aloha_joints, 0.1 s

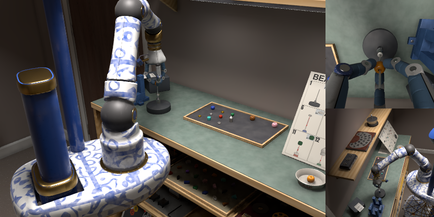R joints -50 27 3 89 -2 64 -26, 364 388 135, 0 -1 -100, 18 98 0, 15, tips 0 -15 146, 13 7 146, -14 8 146. Torso joints 553. Base. Camera -231 -987 694, 37 83 -42, 90 -43 -5
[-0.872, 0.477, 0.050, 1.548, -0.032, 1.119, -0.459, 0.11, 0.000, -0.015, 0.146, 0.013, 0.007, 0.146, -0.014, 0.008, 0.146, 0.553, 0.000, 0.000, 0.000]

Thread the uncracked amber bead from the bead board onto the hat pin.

[-0.870, 0.505, 0.053, 1.593, -0.036, 1.044, -0.456, 0.00, 0.000, -0.008, 0.143, 0.002, 0.002, 0.141, -0.003, 0.001, 0.140, 0.553, 0.000, 0.000, 0.000]
